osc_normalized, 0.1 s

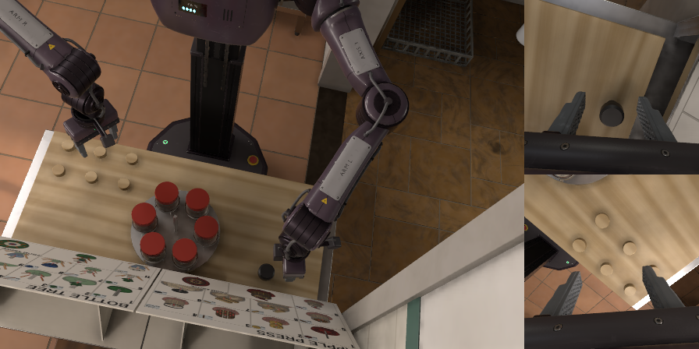R 385 -207 1073, 0 0 -100, 76 -65 0, 73. L 562 303 992, -2 8 -100, 98 17 0, 62. Base. Camera 948 137 2227, -44 4 -90, -16 98 13

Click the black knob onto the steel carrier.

[0.000, 0.000, 0.000, 0.000, 0.000, 0.000, -0.33, 0.013, -0.033, -0.013, -0.022, -0.001, 0.253, -0.13, 0.000, 0.000, 0.000]
